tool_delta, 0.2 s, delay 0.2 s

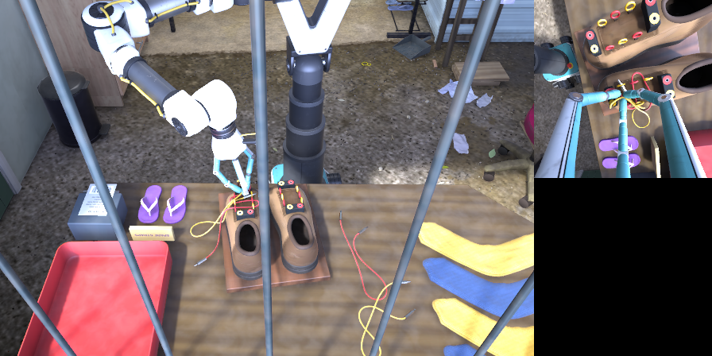R -80 915 837, 16 99 0, -62 10 -78, 7, tips 0 -12 199, 7 4 198, -9 5 198. Base. Camera 1835, -1 72 69, 100 2 0

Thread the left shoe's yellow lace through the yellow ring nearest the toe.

R501500517505495500507t500498502i505503502m497502502 B500500500
